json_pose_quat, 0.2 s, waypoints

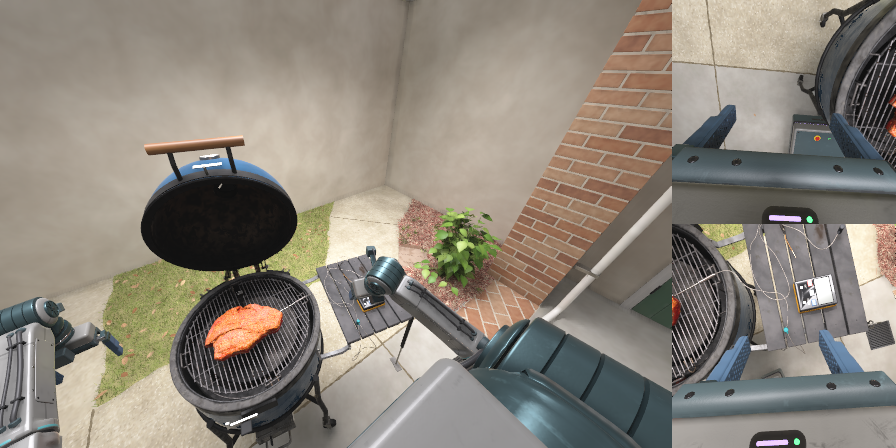R 444 -379 232, 43 -16 -89, -34 -94 0, 80. L 713 335 174, 0 0 -100, 0 -100 0, 110. Camera 127 -50 818, 67 -46 -58, -56 -83 0
{"right": {"position": [0.444, -0.379, 0.232], "rotation": [0.041, 0.958, -0.169, 0.229], "gripper": 0.080}, "left": {"position": [0.713, 0.335, 0.174], "rotation": [0.001, -1.000, 0.000, 0.001], "gripper": 0.110}}

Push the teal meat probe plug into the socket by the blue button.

{"right": {"position": [0.444, -0.379, 0.204]}, "left": {"position": [0.714, 0.335, 0.147]}}
